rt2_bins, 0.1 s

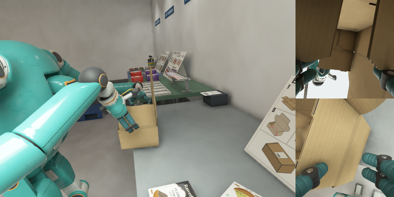R 404 -163 948, 34 54 -77, 26 -84 -47, 46, tips 0 -32 145, 12 32 147, -12 31 147. L 473 145 897, -6 -97 -21, 99 -4 -10, 79, tips 0 49 145, 12 -48 147, -12 -48 147. Base. Camera 402 -735 1197, 12 95 -29, 98 -16 -9

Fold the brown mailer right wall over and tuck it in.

0 130 131 126 127 131 121 157 128 127 129 128 128 128 128 128 128 128 128 128 128 128 128 91 128 128 128 128 128 128 128 128 128 128 128 128
